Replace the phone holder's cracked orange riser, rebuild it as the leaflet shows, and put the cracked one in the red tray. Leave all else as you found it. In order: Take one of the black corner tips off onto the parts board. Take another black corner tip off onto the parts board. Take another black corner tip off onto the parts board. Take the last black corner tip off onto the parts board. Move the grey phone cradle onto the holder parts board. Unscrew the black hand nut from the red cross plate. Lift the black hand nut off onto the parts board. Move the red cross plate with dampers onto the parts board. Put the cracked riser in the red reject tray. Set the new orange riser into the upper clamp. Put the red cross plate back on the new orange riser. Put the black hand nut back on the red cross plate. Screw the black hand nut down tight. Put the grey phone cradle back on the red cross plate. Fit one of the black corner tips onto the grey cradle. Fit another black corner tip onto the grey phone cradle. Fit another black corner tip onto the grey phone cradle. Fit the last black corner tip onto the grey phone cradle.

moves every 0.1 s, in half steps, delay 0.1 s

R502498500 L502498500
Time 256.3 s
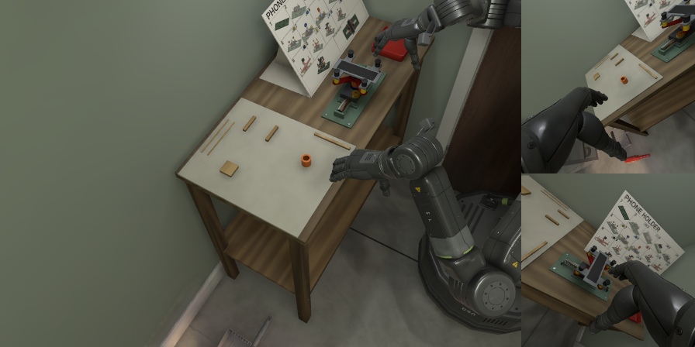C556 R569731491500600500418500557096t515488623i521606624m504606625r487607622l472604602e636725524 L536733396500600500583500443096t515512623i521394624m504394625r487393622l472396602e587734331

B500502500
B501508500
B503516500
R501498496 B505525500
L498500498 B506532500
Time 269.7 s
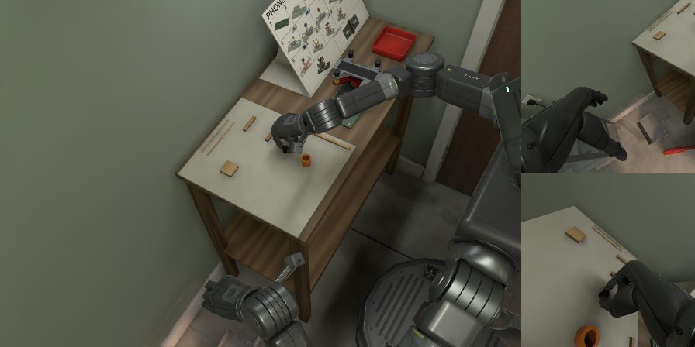C556 R490768449495600503416494554003t516533624i516557626m506545562r490543556l478542551e584728471 L467733325500600500583500444096t515512623i521394624m504394625r487393622l472396602e518734261

R502498500
Rt500507498i501493498
Rt500499500i500499500
Ri500501500
Rt500499500i500501500
Rt500499500i500502500
Rt500498500i499503500
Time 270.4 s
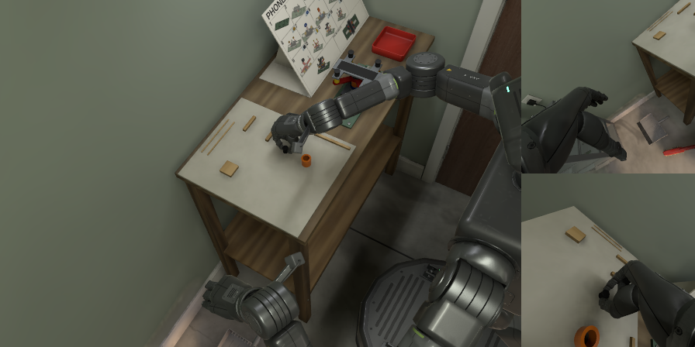C556 R490768449494600503416494554006t515530624i516559626m506545562r490543556l478542551e584728471 L467733325500600500583500444096t515512623i521394624m504394625r487393622l472396602e518734261

R502484500t500492500i499510499m500499504r500498504l500499503
R504460502t500487500i499515499r500499503
R509428507t500488500i500514499m500499508r500498507l501498506
R518402520t500494500i500508500m500500505l500499503
R526388530m500500506r500500504l500500503e513444524
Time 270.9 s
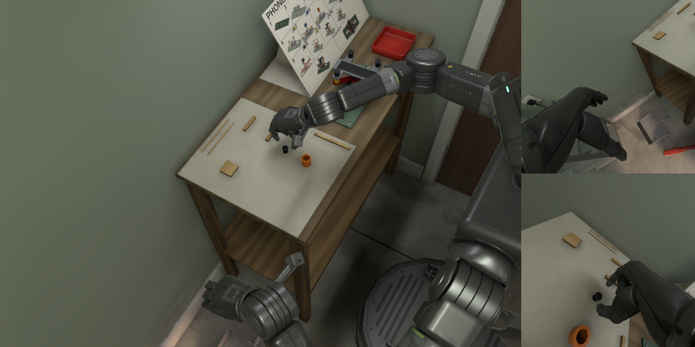C556 R491760450494600503416494554027t515518624i515575625m506543569r490541562l478540556e584725472 L466733325500600500583500444096t515512623i521394624m504394625r487393622l472396602e518734261

R534386537r500500502l500500502e519440527
R542400548m500500503r500500502
R554422563
R569450579l501500501
R575476588r500500501
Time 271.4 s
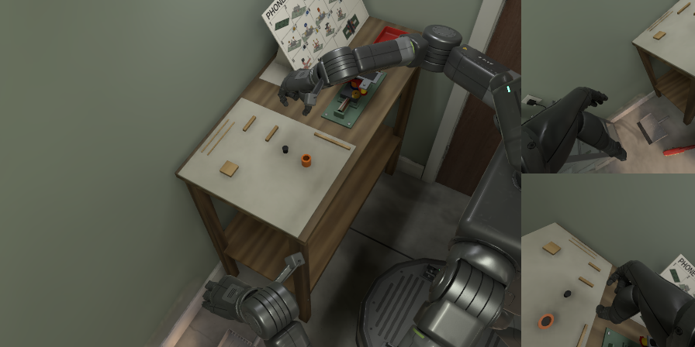C556 R500737461494600503416493554028t515517624i515576625m506543574r490541565l478540558e591714480 L467733325500600500583500443096t515512623i521394624m504394625r487393622l472396602e518734261

R581494593l500499501
R581502595l500499501e594498534
R581502593e597496529
R579502593502500498500e596496522
R572504584e585498515
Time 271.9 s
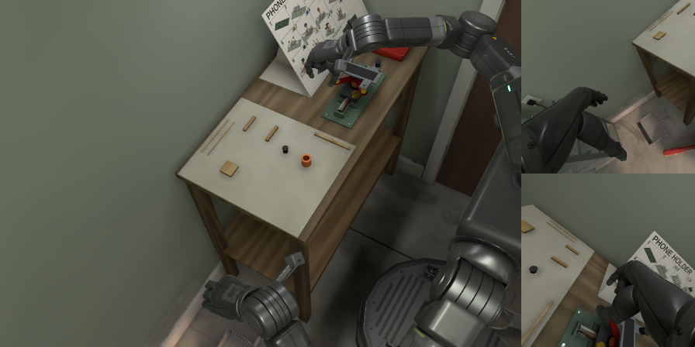C556 R519735484494600503416494554028t515517624i515576625m506544574r490540566l479539560e613713489 L467733325500600500583500444096t515512623i521394624m504394625r487393622l472396602e518734261

R562504570
R543500546
R521498523
hold
hold
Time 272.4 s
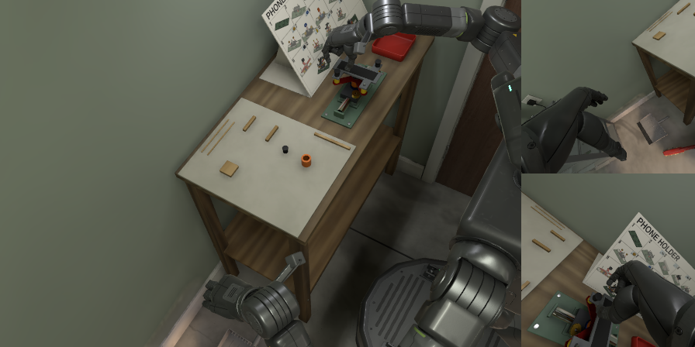C556 R530736496495600504416494554028t515517624i515576625m506544574r490540566l479539560e628713491 L467733325500600500583500444096t515512623i521394624m504394625r487393622l472396602e518734261

hold
hold
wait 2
R502514498t500505500i500495500
R502528496
R502540496498502500500t500505500i500495500
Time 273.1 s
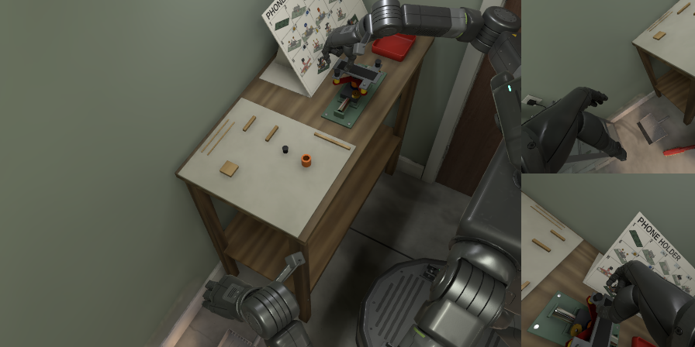C556 R530738496495600504416494554024t515519624i515574626m506544574r490540566l479539560e628713491 L467733325500600500583500444096t515512623i521394624m504394625r487393622l472396602e518734261

R502536498t500504500i500495500
R502524500t500504500i500495500
R502508500t500504500i500494500
Rt499504500i500494500
Rt499504500i500494500
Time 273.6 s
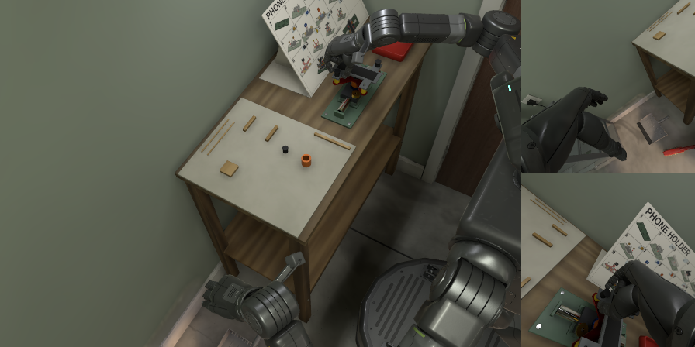C556 R530744495495600503416494554014t515526624i515566626m506544574r490540566l479539560e629716491 L467733325500600500583500444096t515512623i521394624m504394625r487393622l472396602e518734261

Rt500505500i501494500
Rt500505500i501494500
Rt500505500i500498500
Rt500505500
Rt500505500
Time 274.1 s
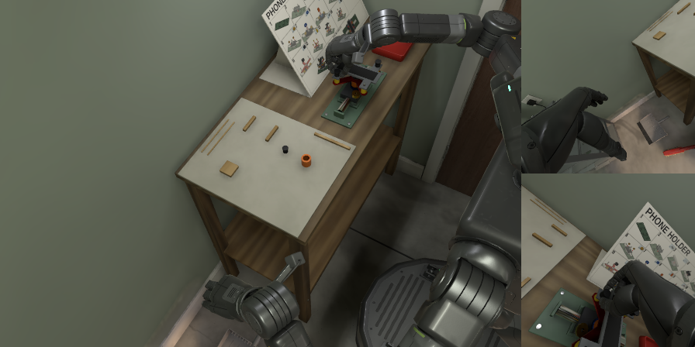C556 R530744496495600503416494555005t515532625i516560626m506544574r490540566l479539560e629716491 L467733325500600500583500444096t515512623i521394624m504394625r487393622l472396602e518734261

Rt500504499i501492498
Rt501510496i502485495m500500497r500500497l500501498
Rt502517493i504478492l501500497
R500492500t502519493i504478491m500500497r500500497l501501497
R500484500t502519493m500500497r500500497l501501497
R500478500m500500497r500500497
